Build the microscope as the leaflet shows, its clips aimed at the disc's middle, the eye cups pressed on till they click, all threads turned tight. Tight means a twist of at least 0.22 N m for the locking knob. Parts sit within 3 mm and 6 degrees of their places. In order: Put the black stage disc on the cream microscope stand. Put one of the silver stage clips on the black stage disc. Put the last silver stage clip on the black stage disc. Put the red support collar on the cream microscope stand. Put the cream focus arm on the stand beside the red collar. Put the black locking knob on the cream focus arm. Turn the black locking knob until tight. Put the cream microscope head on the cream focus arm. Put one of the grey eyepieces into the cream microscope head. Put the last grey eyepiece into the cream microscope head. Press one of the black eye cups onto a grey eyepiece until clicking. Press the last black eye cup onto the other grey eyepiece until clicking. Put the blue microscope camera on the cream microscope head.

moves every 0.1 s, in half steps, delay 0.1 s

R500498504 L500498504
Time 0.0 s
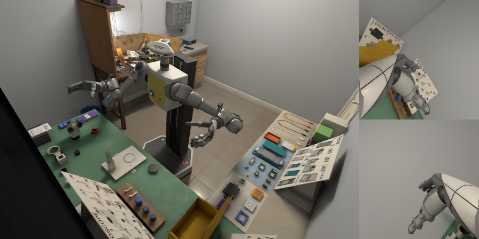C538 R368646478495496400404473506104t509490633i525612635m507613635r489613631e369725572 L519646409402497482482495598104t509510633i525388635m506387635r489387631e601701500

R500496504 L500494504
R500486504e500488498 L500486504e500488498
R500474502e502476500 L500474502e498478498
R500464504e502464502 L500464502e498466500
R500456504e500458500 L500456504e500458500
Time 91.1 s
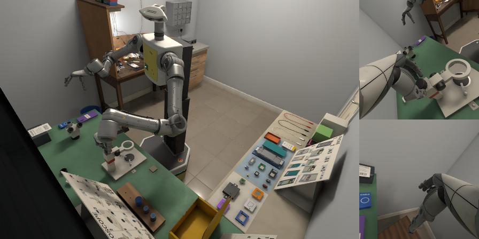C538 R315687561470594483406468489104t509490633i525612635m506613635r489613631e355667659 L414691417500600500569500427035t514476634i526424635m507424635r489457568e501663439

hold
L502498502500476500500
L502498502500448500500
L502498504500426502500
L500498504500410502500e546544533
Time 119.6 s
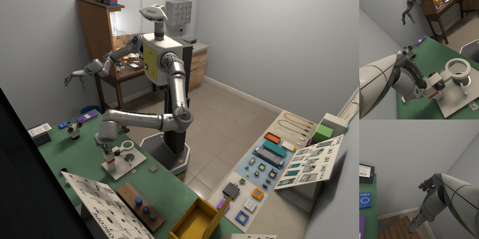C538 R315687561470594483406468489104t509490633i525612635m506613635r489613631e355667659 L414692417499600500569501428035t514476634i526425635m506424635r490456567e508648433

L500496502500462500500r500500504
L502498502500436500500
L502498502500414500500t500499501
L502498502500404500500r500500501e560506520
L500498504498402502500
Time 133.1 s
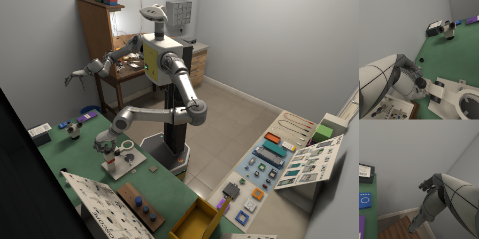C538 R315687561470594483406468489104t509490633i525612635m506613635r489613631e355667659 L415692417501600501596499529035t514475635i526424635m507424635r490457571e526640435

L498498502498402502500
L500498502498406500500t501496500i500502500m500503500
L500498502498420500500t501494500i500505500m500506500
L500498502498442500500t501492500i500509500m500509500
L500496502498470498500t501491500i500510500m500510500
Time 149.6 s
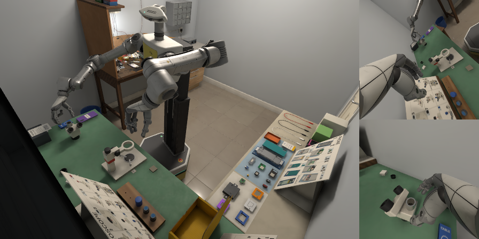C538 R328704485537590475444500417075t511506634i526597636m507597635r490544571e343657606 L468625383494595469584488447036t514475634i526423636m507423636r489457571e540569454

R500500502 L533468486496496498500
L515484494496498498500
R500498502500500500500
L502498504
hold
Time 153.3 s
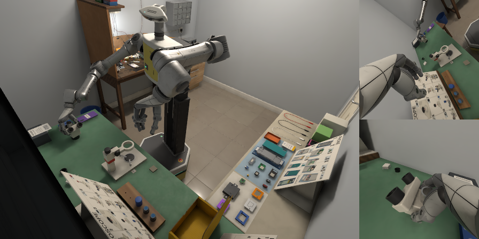C538 R335722480538589475444500417054t513514634i526585636m507585636r490543571e350667600 L474619380494594466585487449036t514475634i526423636m507423636r489457571e540567456

Rt504542488i498480496m499481494
Rt504540489m499481494r500500497
Rt504542487i498477495m500478493r500500497
Rt504542487r500500497
Rt504542487r500500497
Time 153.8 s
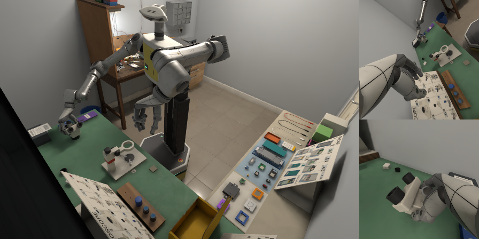C538 R335722480538589475444500417051t513517634i525584635m507584635r490543566e350667600 L474619380494594466585487449036t514475634i526423636m507423636r489457571e540567456

Rt504541487r500501497
Rt504541487r500501497
Rt504542487
Rt504542487r500501498
Rt504542487
Rt504542487r499501499
Rt504542487r499502499
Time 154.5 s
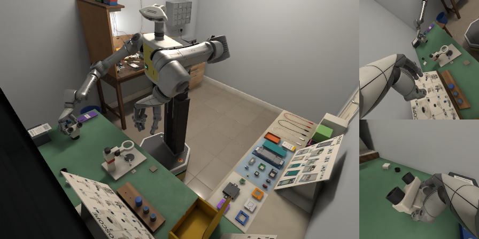C538 R335722480538589475444501417051t513517634i525584635m507584635r489547560e350667600 L474619380494594466585487449036t514475634i526423636m507423636r489457571e540567456

Rt504542487
Rt504542487
R502486502t504542487
R502466502t504542487
R500440500t504542487
R500418502t504542487
R500402504t504542487
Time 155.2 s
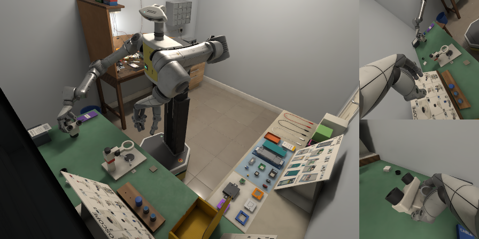C538 R336712480538589475444500417051t513516634i525584635m507584635r489547560e347663602 L473620379495594466585487449036t514475634i526423636m507423636r489457571e540567456

R501398506t503542487
R500400504t503542487
R500404502t503542487e477450494
R500404502t503542487e477446494
R500404504t503542487e479448494
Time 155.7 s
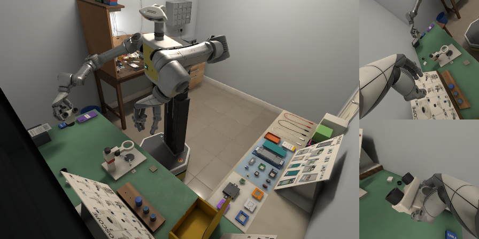C538 R336687480538589475444500417051t513516634i525584635m507584635r489547560e341651603 L473620380495594466585487449036t514475634i526423636m507423636r489457571e540567456

R502404504t503542487e483450492
R501404506t503542487e485448490
R500404504t503542487e487446489
R500406504t503542487e489448487
R500414504t503542487i499478495e491452489
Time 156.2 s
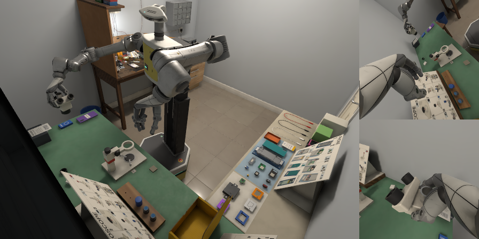C538 R336663480538589475444500417051t513516634i525584635m507584635r489547560e337638602 L474619380495594466585487449036t514475634i526423636m507423636r489457571e540567456

R502430504t503542487e493458489
R502452504t503542487
R500476504t503542487
Rt503542487
Rt503542487
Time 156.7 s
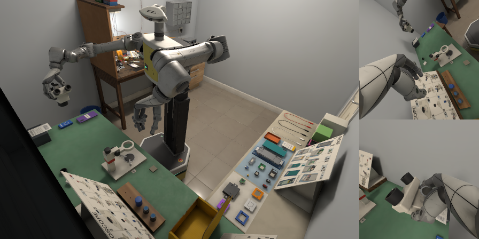C538 R336654480538589475444500417051t513516634i527584635m508584635r489547560e336632601 L474619380495594466585487449036t514475634i526423636m507423636r489457571e540567456

R501492506t503542487
Rt504542487 B499502504
Rt504542487 B496508514
Rt504542487 B492516527
Rt504542487 B489525541
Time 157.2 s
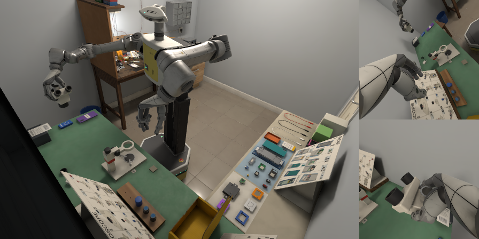C538 R342654473540589476448500415051t513516634i527584635m508584635r489547560e338632593 L484619379497594465587486453036t514475634i526423636m507423636r489457571e549567457

Rt504542487 B485532554
Rt504542487 B482537563
Rt504542487 B481540569
Rt504542487 B480542572
Rt504542487 B479542572
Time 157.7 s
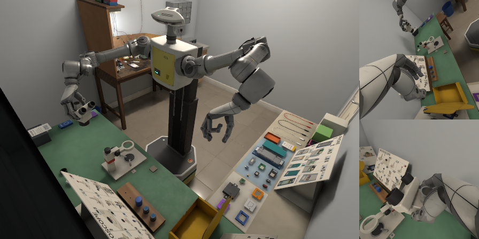C538 R394654432544589487470501405051t513516634i527584635m508584635r489547560e360632549 L554620374504594466596487475036t514475634i526423636m507423636r489457571e597567466

Rt504542487 B480540569
Rt504542487 B482536562
Rt504542487 B485530553
Rt504542487 B489523541
Rt504542487 B493516527
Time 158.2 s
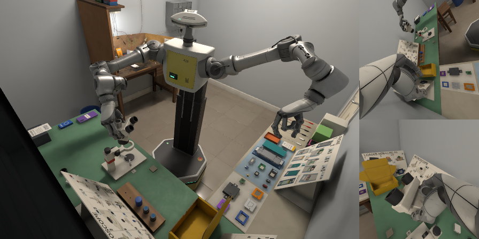C538 R447653408545589496491501400051t513516634i527584635m508584635r489547560e387632515 L616620386511594467599487496036t514475634i526423636m507423636r489457571e637566485

Rt504542487 B497507512
Rt505542487
Rt505542487
Rt505542487i497478495
Rt505542487
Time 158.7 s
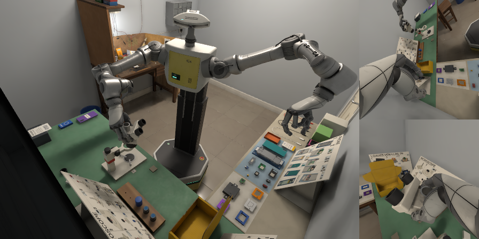C538 R450654407546589497493501400051t513516634i527584635m508584635r489547560e391632512 L619619388512594468599486498036t514475634i526423636m507423636r489457571e640567487

Rt505542487m498479494
Rt505542487
Rt505542487
Rt505542487
Rt505542487
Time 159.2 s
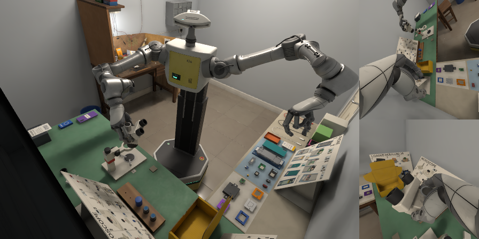C538 R451654407546589497493500400051t513516634i526584635m506584635r489547560e391632512 L620619388512594468599487498036t514475634i526423636m507423636r489457571e641567487

R499494506t505542487
R496498515500490500500t505542487
R489504525500480502500t505542487
R480512538500470504500t505542487
R473518549500462502500t505542487
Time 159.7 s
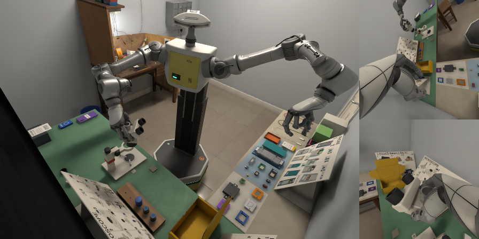C538 R449656411544590504506501400051t513516634i526584635m506584635r489547560e388632515 L620620388512594468599487498036t514475634i526423636m507423636r489457571e640567487

R469520552500458500500t504542487
R471522551502456500500t504542487
R472522553502456500500t504542487
R474522553502456496500t504542487
R472524553503456494500t504542487
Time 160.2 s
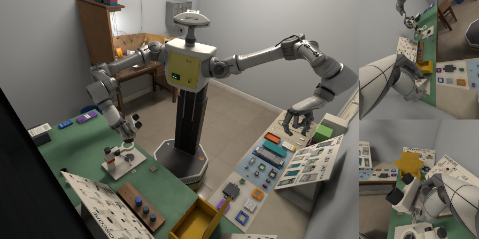C538 R442663424540590519541501409051t513516634i526584635m506584635r489547560e385634520 L620619388512594468599487498036t514475634i526423636m507423636r489457571e640567487

R471524551505456493500t504542487
R473528549505458493500t504542487
R477532545505462493500t504542487
R485538532505474493500t504542487
R492542519504486496500t504542487
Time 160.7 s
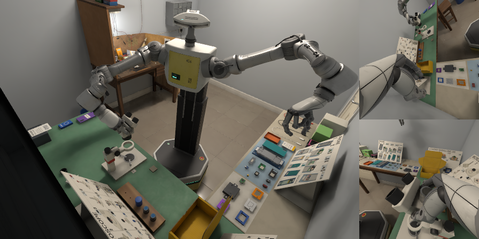C538 R435674437535586536572500431051t513516634i526584635m506584635r489547560e386641521 L620619388512594468599487498036t514475634i526423636m507423636r489457571e640567487

R495540511t504542487
R498534504t504542487
R500520504t504542487
R498504504t504542487
Rt504542487
